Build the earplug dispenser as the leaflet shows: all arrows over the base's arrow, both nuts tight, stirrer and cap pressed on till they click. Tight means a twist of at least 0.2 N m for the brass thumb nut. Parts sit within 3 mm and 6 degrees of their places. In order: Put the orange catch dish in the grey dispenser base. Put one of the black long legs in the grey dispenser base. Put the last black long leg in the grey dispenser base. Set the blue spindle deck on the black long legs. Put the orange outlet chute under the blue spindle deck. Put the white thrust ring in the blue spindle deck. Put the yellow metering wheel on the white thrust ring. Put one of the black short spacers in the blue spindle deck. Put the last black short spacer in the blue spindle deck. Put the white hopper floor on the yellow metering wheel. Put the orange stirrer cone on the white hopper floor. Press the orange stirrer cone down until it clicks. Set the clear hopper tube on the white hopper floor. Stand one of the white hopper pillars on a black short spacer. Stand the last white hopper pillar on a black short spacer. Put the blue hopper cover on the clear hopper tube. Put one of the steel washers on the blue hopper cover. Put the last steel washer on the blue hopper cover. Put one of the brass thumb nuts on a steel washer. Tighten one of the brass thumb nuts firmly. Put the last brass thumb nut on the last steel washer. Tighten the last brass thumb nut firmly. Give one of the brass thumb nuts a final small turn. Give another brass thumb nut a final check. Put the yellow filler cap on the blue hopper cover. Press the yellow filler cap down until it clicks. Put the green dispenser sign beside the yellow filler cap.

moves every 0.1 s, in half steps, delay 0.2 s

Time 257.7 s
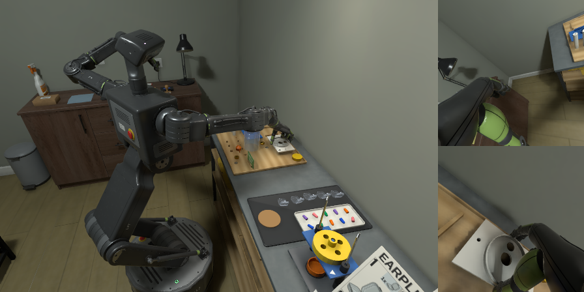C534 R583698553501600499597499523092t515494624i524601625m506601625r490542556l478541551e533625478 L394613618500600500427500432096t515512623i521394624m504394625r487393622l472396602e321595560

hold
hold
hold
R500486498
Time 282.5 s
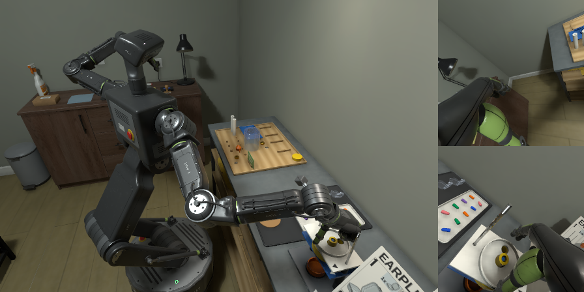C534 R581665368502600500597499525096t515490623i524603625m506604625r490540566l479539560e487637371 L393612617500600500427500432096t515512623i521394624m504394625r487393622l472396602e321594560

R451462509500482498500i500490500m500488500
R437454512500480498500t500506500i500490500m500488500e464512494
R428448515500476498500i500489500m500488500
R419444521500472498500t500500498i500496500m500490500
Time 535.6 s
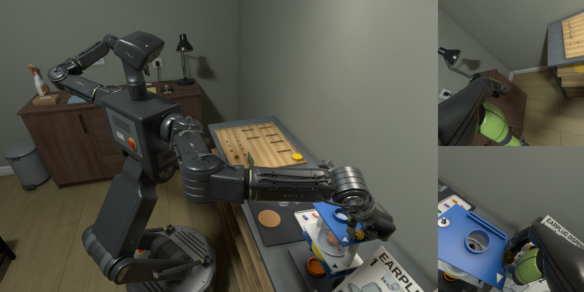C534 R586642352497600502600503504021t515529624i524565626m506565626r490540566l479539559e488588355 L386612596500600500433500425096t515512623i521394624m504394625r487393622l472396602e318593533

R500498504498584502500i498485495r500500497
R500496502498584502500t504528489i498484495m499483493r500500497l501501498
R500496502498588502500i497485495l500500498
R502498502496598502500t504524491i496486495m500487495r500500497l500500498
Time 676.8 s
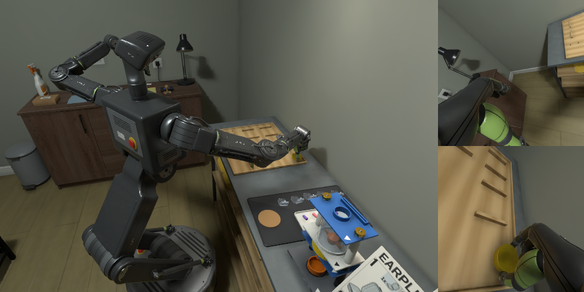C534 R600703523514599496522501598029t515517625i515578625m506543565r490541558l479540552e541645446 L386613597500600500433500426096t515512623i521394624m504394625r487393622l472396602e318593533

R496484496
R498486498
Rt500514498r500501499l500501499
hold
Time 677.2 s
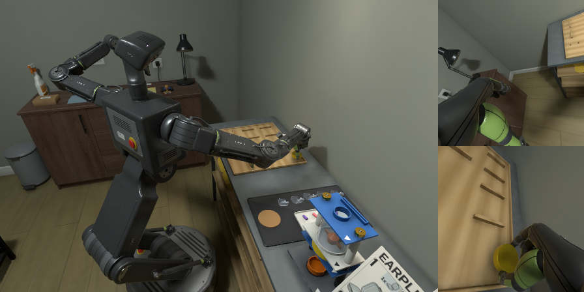C534 R600700523514599496522501598029t515517624i515578625m506544563r490541557l478541551e541644444 L386613597500600500433500426096t515512623i521394624m504394625r487393622l472396602e318593533

hold
R500488498
R500474496
R502458496
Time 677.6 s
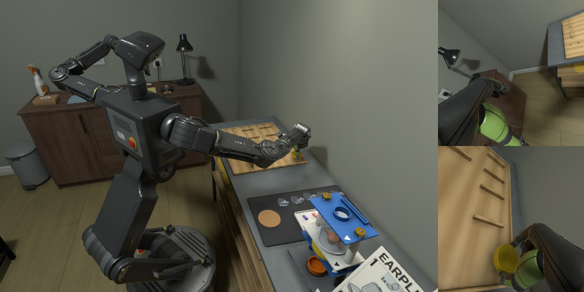C534 R600700523514599496522501598029t515517624i515578625m506544563r490542556l478541551e542644444 L386613597500600500433500426096t515512623i521394624m504394625r487393622l472396602e318593533

R502444496
R501430492
R500420482
R496414462e518468452
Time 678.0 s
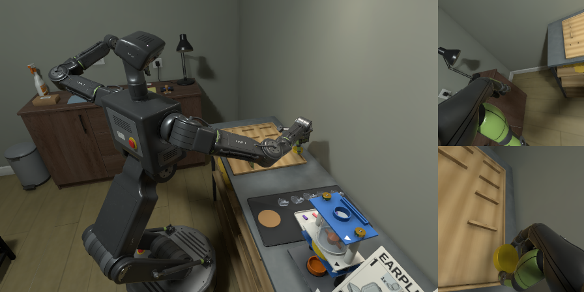C534 R600689522514599496522501598029t515517624i515578625m506544563r490542556l478541551e544640441 L386613597500600500433500426096t515512623i521394624m504394625r487393622l472396602e318593533

R495412442502500502500e518466432
R493428422e510476419
R491442408
R489456401500500500500
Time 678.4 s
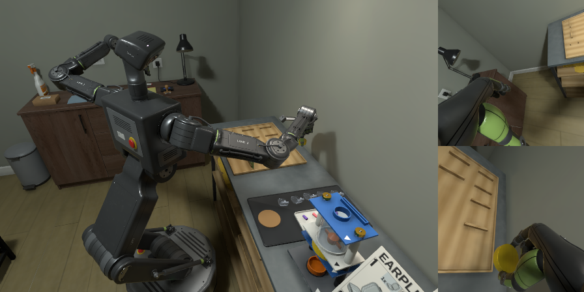C534 R599671511514599497522500598029t515517624i515578625m506544563r490542556l478541551e547634428 L386613597500600500433500426096t515512623i521394624m504394625r487393622l472396602e318593533

R488464399
R488470397
R488470395500500502500
R488468395
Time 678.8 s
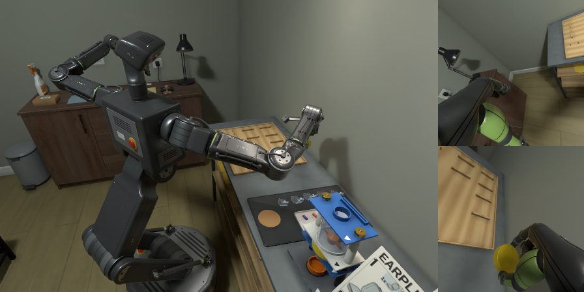C534 R597663490514599497522500598029t515517624i515578625m506544563r490542556l478541551e545630407 L386612597500600500433500426096t515512623i521394624m504394625r487393622l472396602e318593533

R488466397
R490468396
R490468396
R488468399
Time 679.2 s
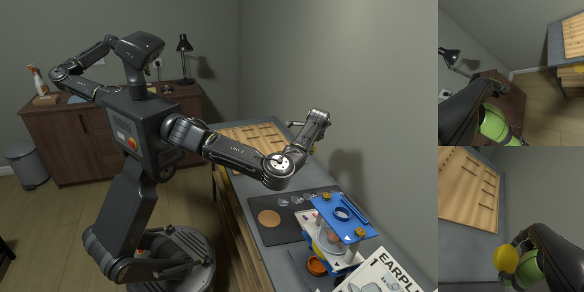C534 R594657468514599497522499597029t515517624i515578625m506544563r490542556l478541551e538619387 L386612597500600500433500426096t515512623i521394624m504394625r487393622l472396602e318593533

R489466401502500500500
R488468399e440418443
R488468399e444438455
R490468398e446452463
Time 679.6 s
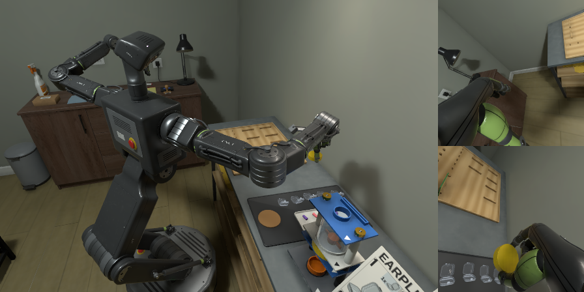C534 R592650445514599498523499597029t515517624i515578625m506544563r490542556l478541551e526601373 L386612597500600500433500426096t515512623i521394624m504394625r487393622l472396602e318593533

R490470398e447462467
R490470398e449470471
R491470400
R489470401500500502500
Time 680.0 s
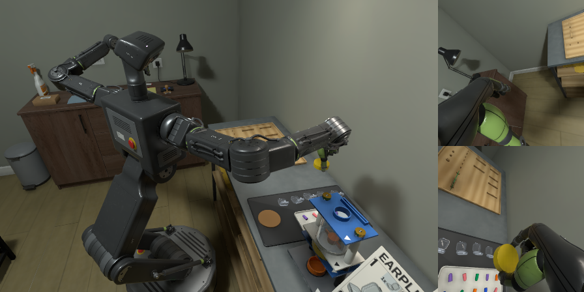C534 R589643423514599499523498597029t515517624i515578625m506544563r490542556l478541551e514592365 L386612597500600500433500426096t515512623i521394624m504394625r487393622l472396602e318593533

R489470401
R491468400
R491468400
R491470400500502500500
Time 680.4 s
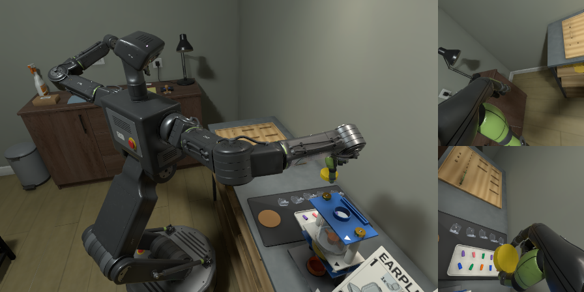C534 R586636398514599499523497597029t515517624i515578625m506544563r490542556l478541551e506590361 L386612597500600500433500426096t515512623i521394624m504394625r487393622l472396602e318593533

R489472403e483496494
R489480407e492496497
R492492418
R496510438
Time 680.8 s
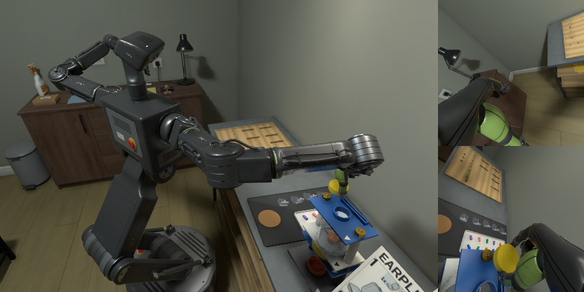C534 R584631380514599500523497597029t515517624i515578625m506544563r490542556l478541551e502590359 L386612596500600500433500426096t515512623i521394624m504394625r487393622l472396602e318593533

R498524458
R500528478
R501524492
R502512500
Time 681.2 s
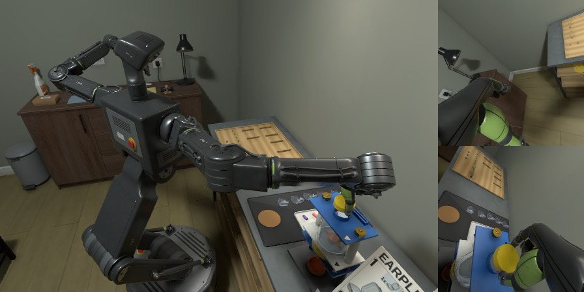C534 R583636369514599500523497597029t515517624i515578625m506544563r490542556l478541551e502593359 L386612597500600500433500426096t515512623i521394624m504394625r487393622l472396602e318593533

R500502502
hold
hold
hold
hold
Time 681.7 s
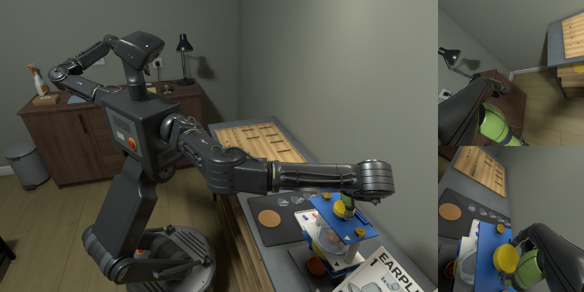C534 R583637369514599499523497597029t515517624i515578625m506544563r490542556l478541551e502594358 L386612597500600500433500426096t515512623i521394624m504394625r487393622l472396602e318593533

R503498506
R503498508
hold
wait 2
R500500502500500502500
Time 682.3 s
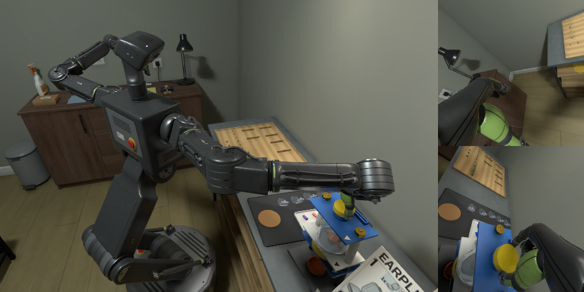C534 R584637369514599499523497597029t515517624i515578625m506544563r490542556l478541551e503593359 L386612597500600500433500426096t515512623i521394624m504394625r487393622l472396602e318593533

R500504504498500504500
R501504506496500504500
R500504504496500504500
hold
hold
